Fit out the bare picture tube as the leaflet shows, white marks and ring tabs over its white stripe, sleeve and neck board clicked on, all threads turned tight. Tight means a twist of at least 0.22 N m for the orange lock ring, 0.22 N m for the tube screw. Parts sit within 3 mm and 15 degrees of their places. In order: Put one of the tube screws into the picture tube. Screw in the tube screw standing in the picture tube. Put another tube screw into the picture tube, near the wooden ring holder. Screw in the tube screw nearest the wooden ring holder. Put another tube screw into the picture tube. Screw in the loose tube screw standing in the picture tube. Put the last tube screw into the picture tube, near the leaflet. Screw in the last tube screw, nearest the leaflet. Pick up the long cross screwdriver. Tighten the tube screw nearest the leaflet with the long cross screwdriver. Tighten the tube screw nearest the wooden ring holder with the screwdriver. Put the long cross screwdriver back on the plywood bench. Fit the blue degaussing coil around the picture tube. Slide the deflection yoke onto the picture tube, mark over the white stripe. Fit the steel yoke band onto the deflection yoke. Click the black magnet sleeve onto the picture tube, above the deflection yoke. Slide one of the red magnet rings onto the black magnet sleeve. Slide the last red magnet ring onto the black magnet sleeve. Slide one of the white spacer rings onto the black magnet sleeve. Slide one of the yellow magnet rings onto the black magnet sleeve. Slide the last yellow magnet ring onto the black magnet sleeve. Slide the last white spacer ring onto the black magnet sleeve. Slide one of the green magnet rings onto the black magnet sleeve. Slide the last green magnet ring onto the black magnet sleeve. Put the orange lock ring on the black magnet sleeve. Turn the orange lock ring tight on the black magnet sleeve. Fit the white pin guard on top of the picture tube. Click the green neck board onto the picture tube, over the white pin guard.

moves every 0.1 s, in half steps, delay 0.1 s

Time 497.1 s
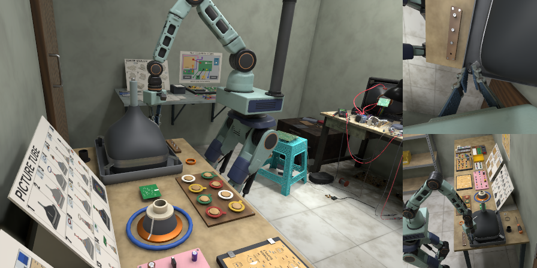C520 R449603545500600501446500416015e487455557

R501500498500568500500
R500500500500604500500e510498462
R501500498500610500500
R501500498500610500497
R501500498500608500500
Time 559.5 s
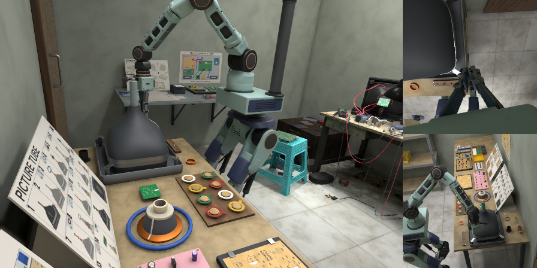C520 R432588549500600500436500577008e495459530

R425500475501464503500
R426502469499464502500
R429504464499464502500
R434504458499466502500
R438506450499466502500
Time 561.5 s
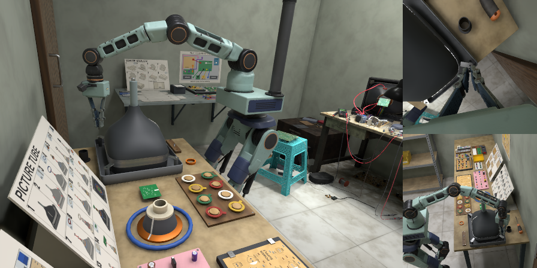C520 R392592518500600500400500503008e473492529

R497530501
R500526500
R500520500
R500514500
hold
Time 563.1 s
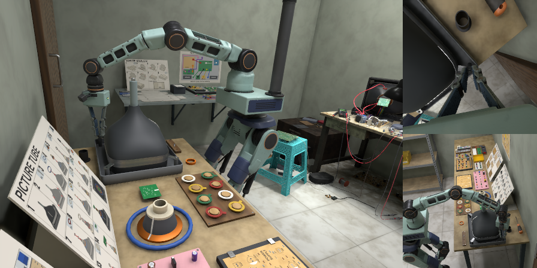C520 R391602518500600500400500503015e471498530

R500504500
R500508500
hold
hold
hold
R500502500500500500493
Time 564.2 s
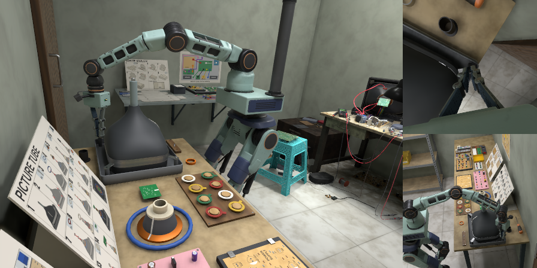C520 R392603518500600500411500546008e472499528

R498498499500608500500
R498498499500608500500
R498498499502608501500
R497498501502608501500e508514484
R497498501499608502500
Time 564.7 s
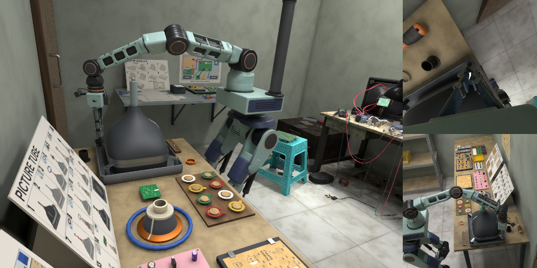C520 R392603518500600500495500600008e473501524

R497498501499608502500
R497498501502608501500
R497498501502608501500
R497498501502608501500e506514488
R497498501500608500500
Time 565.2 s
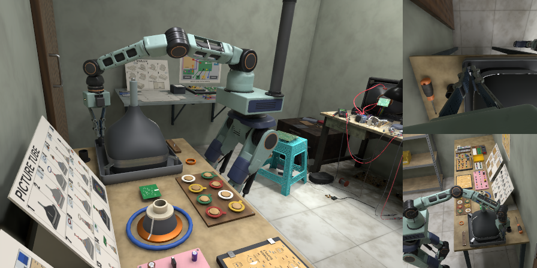C520 R392603518500600500583500555008e474504521

R499498502500608500500
R499498502502610501500
R499498502502608501500e504514488
R499498502502602501500
R499498502502562501500
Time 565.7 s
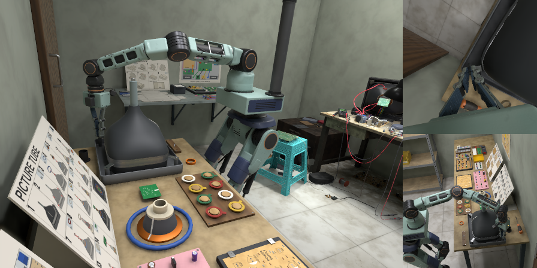C520 R392603518500600500590500457008e476508519

R499498502500522500500
hold
hold
R499498502500452500507
R499498502500406500500
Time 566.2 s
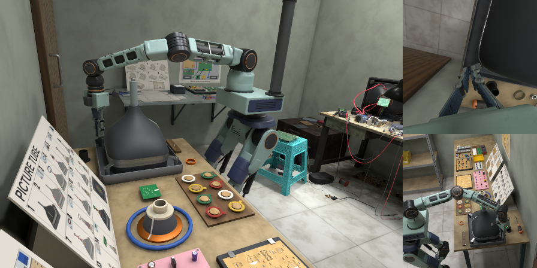C520 R392603518500600500583500445008e476508518

R500500500500390500500e500492504
R501502498500390500500
R501500498500392500500
R502500501500390500500
R502500501500390500500e495492506
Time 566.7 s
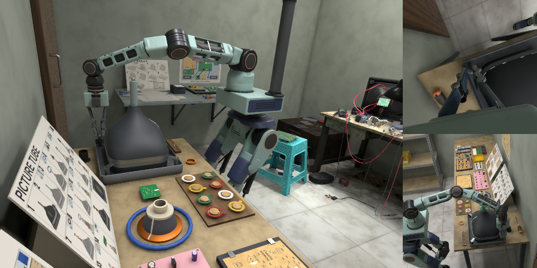C520 R391603518500600500590500544015e475506520

R500500500500390500500
R498500499500392500500
R500500500500390500500
R502500501500392500500e496490507
R500500500500392500500
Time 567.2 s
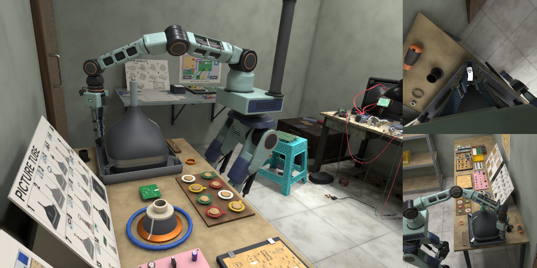C520 R391603518499600500507500600015e474502523

R501500498501390498500
R500500500501392498500
R499500502498390499500
R500500500498392499500e496492512
R500500500500392500500
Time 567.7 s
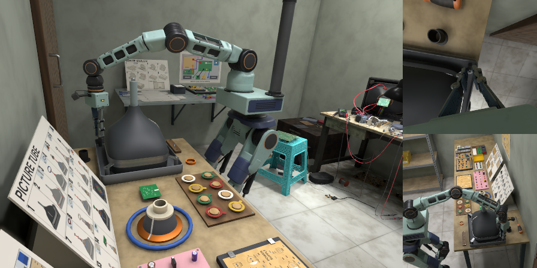C520 R391603518500600500417500555015e472500527

R501502498500392500500
R500500500500392500500
R499500502500390500500
R500500500500390500500e495492513
R500500500498392499500
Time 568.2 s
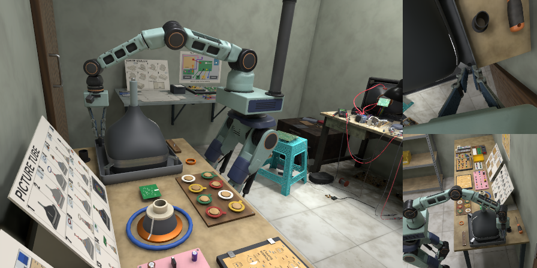C520 R391603518500600501410500456015e471497531

R500500500498392499500
R499500502500406500491
R501500498500482500500
R501500498500566500500e507506481
R500500500500604500500
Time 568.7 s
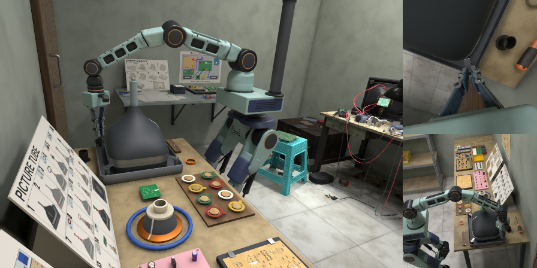C520 R391603518500600500447500415008e469496535

R500500500500610500500
R500500500502610501500
R500500500502608501500
R498500499500610500500
R498500499500608500500e507512481
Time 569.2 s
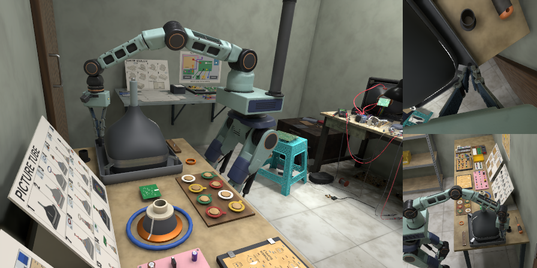C520 R392603518500600500400500503008e471498530

R498500499502608501500
R498500499502610501500
R498500499500610500500
R498500499500610500500
R498500499502610501500e506514483
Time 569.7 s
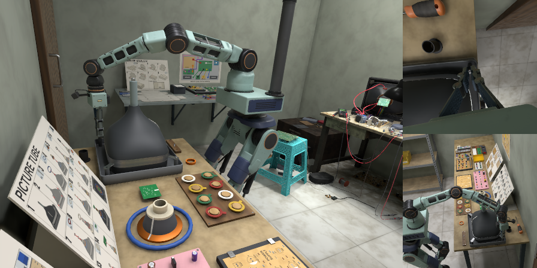C520 R392603518500600500453500588008e473500525

R497500501502608501500
R497500501502610501500
R497500501500608500500
R497500501501610503500e505512485
R497498501502610501500
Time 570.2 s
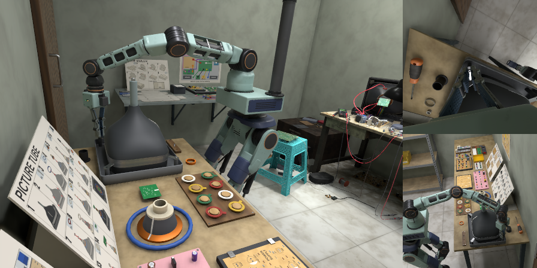C520 R392603518501600500552500585008e474503522

R497498501502610501500
R497498501502610501500
R499498502501610503500e505512487
R499498502501608503500
R499498502500608500500
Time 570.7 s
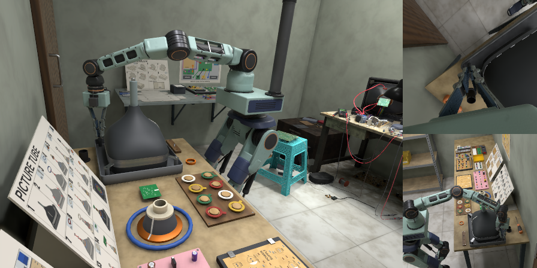C520 R392603518500600500600500497008e475507519

R499498502500602500500
R499498502502564501500
hold
R499498502500502500500
hold
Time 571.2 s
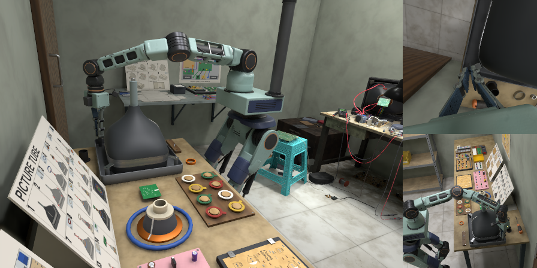C520 R392603518500600500581500441008e476508518

R499498502500492500507
R499498502500454500500e500500500
R499498502500412500500
R503502499500394500500
R501502498500390500500
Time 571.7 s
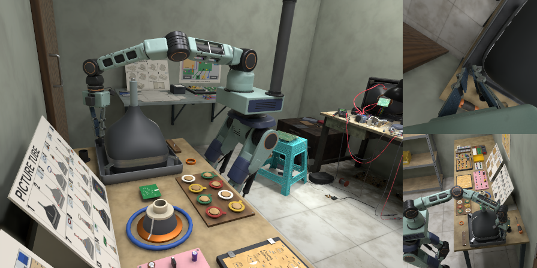C520 R391603518500600500598500482015e475508519

R500500500500390500500e496492507
R500500500500388500500
R502500501500390500500
R500500500500392500500
R500500500500392500500e495494506
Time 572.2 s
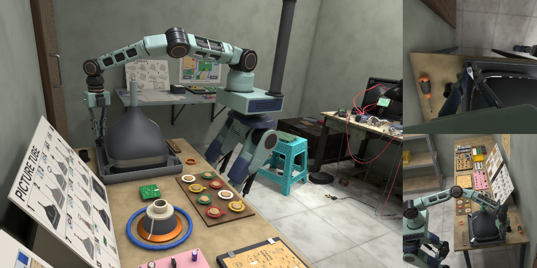C520 R391603518500600500564500577015e475504521

R500500500500392500500
R500500500500390500500
R500500500500390500500
R500500500500392500500
R502500501501390498500e495496511
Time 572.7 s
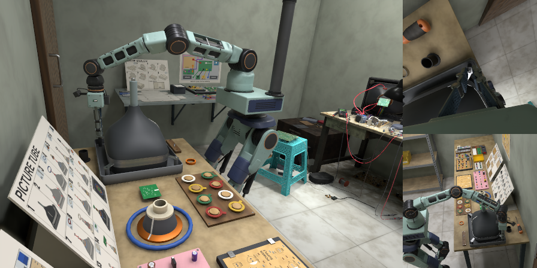C520 R391603518499600500466500594015e473501524

R500500500501390498500
R501500498500392500500
R500500500498392499500
R500500500498392499500e495496511
R500500500500390500500
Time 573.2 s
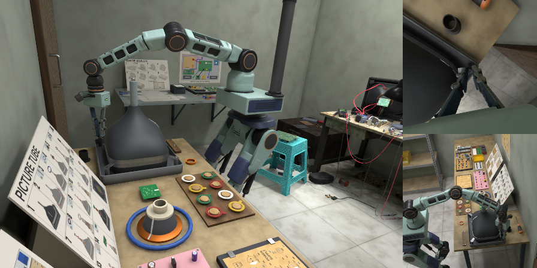C520 R392603518500600500402500518015e472499528

R500500500500390500500
R500500500500390500500
R500500500500392500500
R500500500498392499500
R500500500498404499492
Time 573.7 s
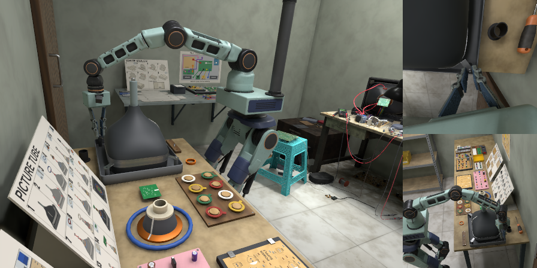C520 R392603518500600501436500424015e470497532

R500500500500484500500
R500500500500568500500
R500500500500602500500e509508478
R500500500502610501500
R500500500502610501497
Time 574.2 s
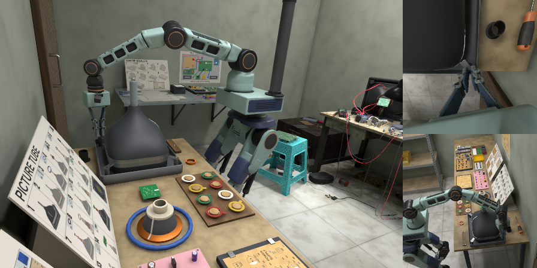C520 R392603518500600500418500443008e470497532

R500500500500610500500
R500500500500608500500
R498500499502610501500
R498500499502610501500e509514478
R498500499500610500500
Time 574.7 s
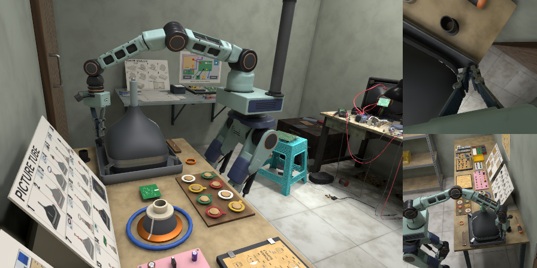C520 R392603518500600500410500543008e472498528

R498500499500610500500
R498500499500610500500
R498500499502610501500
R497500501502610501500e505514485
R497500501500610500500
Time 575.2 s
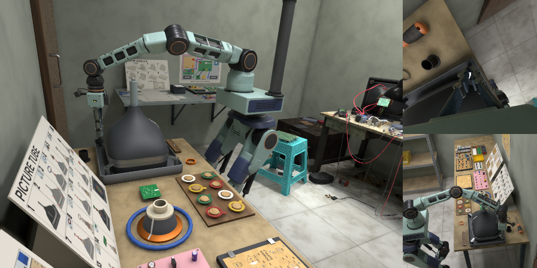C520 R392603518500600500492500600008e473501524

R497500501500610500500
R497500501502608501500
R497500501502608501500e507516486
R497500501500610500500
R497498501502608501500
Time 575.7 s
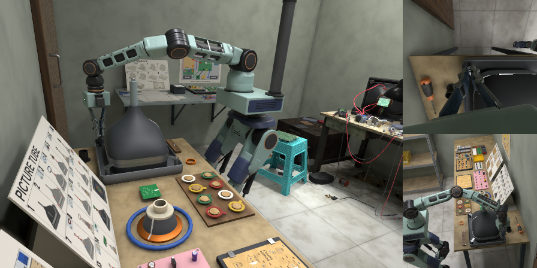C520 R392603518500600500583500556008e475505521

R499498502502610501500
R499498502501612503500
R499498502502608501500e505512489
R499498502500602500500
R499498502500562500500
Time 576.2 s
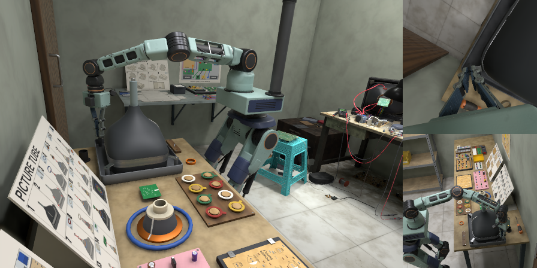C520 R392603518500600500590500457008e476508519

R499498502502520501500
hold
hold
R499498502500454500507
R499498502500408500500
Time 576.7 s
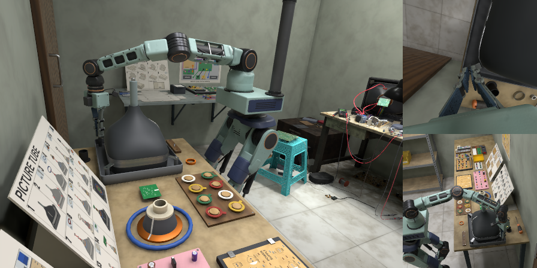C520 R392603518500600500584500445008e476509518

R499500502500390500500e500492504
R501502498500390500500
R501500498500390500500
R500500500498392499500
R500500500498392499500e496494507
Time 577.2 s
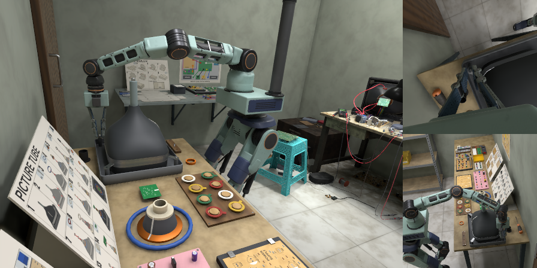C520 R391603518500600500590500544015e475506520

R500500500500390500500
R501500498500390500500
R500500500500392500500
R500500500500390500500
R500500500500390500500
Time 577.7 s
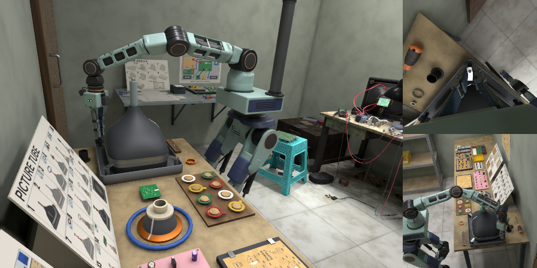C520 R391603518500600500507500600015e474503523

R500500500500392500500e495494509
R502500501500392500500
R501500498500392500500
R500500500500390500500
R500500500500390500500e492494512
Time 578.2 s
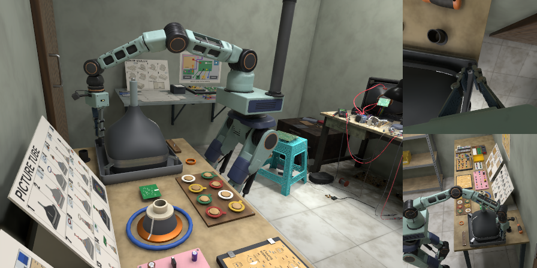C520 R392603518499600500417500556015e473500526

R500500500500390500500
R500500500500390500500
R499500502500392500500
R500500500500390500500
R500500500500392500500e496494512
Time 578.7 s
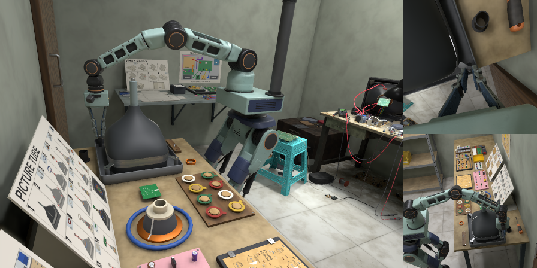C520 R391603518500600500410500456015e471497530

R500500500500392500500
R500500500500406500492
R500500500500484500500
R500500500500568500500
R500500500500604500500
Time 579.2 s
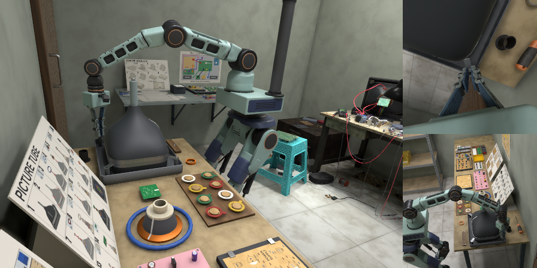C520 R391603518500600500447500415008e470496534

R500500500500608500500e506512479
R501500498500610500497
R501500498500608500500
R498500499500610500500
R498500499500610500500
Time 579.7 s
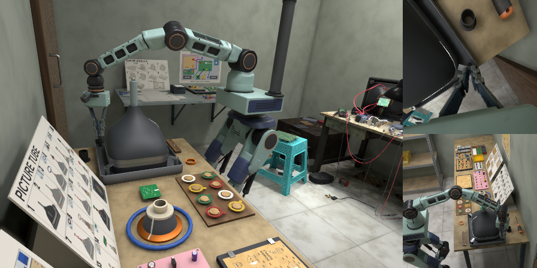C520 R392603518500600500400500503008e471498529

R498500499500610500500
R498500499502608501500e505514480
R498500499502608501500
R498500499500610500500
R496500498500610500500
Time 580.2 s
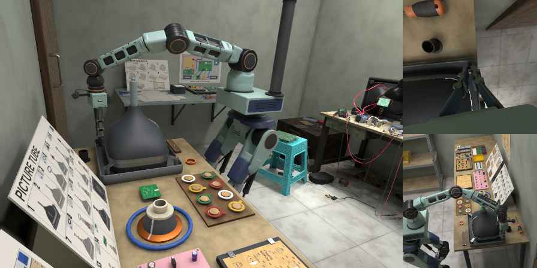C520 R392603518500600500452500588008e473500525

R496500500500608500500e507516486
R497500501502608501500
R497500501502610501500
R497500501501610503500
R497500501501608503500
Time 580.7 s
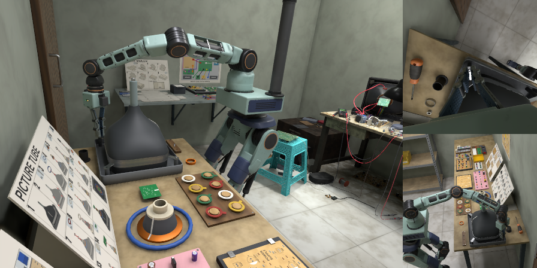C520 R392603518500600500553500585008e474504522

R496500503500610500500e507514490
R496498503500610500500
R496498503502608501500
R498498504502608501500
R499498502502610501500
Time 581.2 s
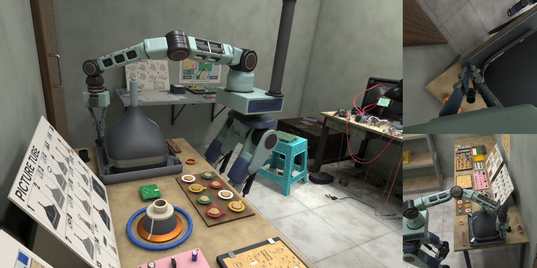C520 R392603518500600500600500497008e475507519

R499498502502602501500e505512489
R499498502500564500500
hold
hold
R499498502502500501500
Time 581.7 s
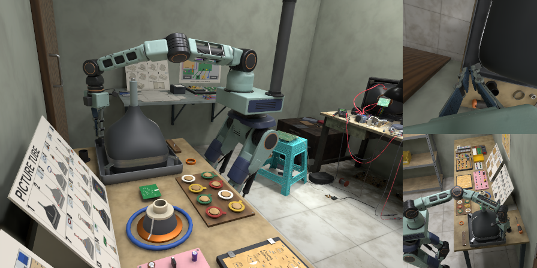C520 R392603518500600500581500441008e476509518

hold
hold
R499498502500452500507
R499498502500406500500
R499498502500392500500
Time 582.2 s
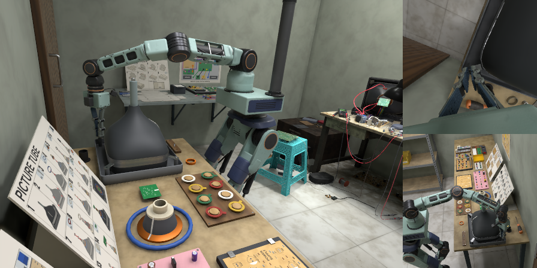C520 R391603518500600500593500463011e476509518

R503500499500390500500e498490504
R501500498500392500500
R501502498500390500500
R500500500498392499500e496494507
R502500501500390500500
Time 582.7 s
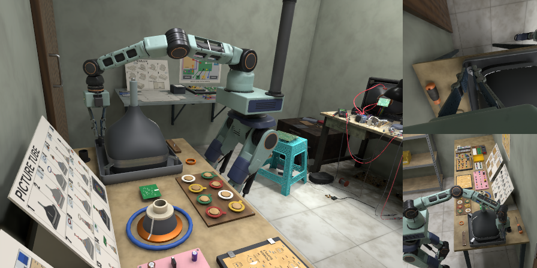C520 R391603518499600500579500562015e475505520

R500500500500390500500
R500500500500390500500
R500500500500392500500
R500500500500390500500e495492511
R500500500500390500500
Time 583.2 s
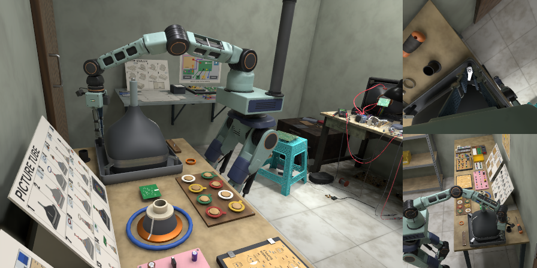C520 R392603518499600500486500599015e474502523

R500500500500392500500
R500500500500392500500
R500500500500390500500e495494509
R500500500500390500500
R500500500500392500500
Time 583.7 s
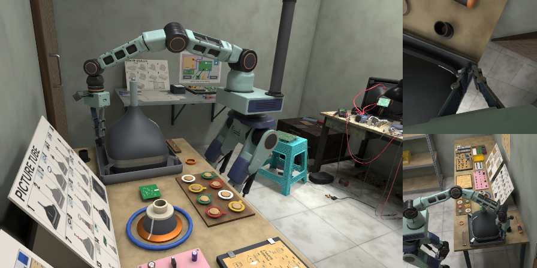C520 R392603518500600500407500537015e472499526

R500500500500392500500
R500500500500390500500
R500500500500390500500
R500500500500390500500e496494512
R500500500500392500500
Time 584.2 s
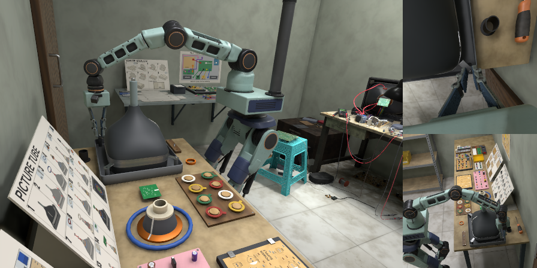C520 R392603518500600500421500438015e471497531

R500500500500406500491
R500500500500482500500
R500500500500566500500
R500500500500604500500
R500500500500610500500e507508481
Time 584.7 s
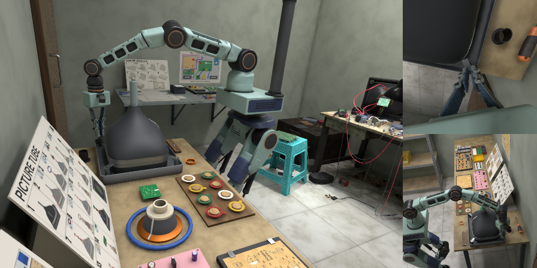C520 R391603518500600500431500427008e470496533

R500500500500610500500
R501500498502610501500
R499500497502610501500
R498500499500610500500e507514481
R498500499500608500500
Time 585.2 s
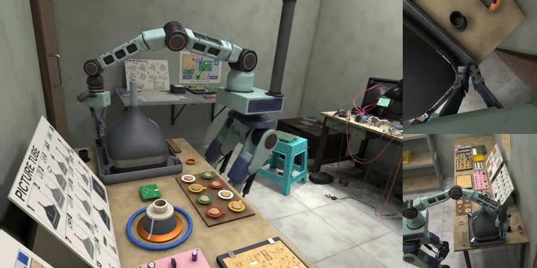C520 R392603518500600500403500524008e472498528

R498500499500610500500
R498500499500610500500
R498500499500610500500
R498500499502608501500e506514483
R497500501502608501500
